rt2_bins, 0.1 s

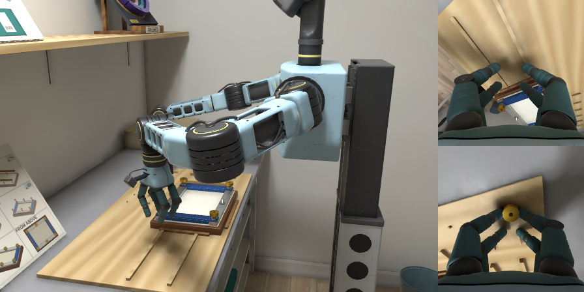R 599 -315 848, 0 -1 -100, -26 -97 1, 22, tips 18 -19 131, 19 19 131, -19 17 130, -19 -15 131. L 403 241 941, -3 -3 -100, 87 -50 0, 33, tips 19 24 131, 19 -25 131, -19 -24 131, -19 24 131. Base. Camera 56 1143 1403, 20 -94 -29, -98 -21 0

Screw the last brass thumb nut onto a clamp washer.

0 128 128 132 128 128 128 244 128 130 127 128 125 127 128 126 127 128 131 127 131 132 128 129 128 128 181 128 128 128 128 128 128 128 128 128 128 128 128 128 128 128
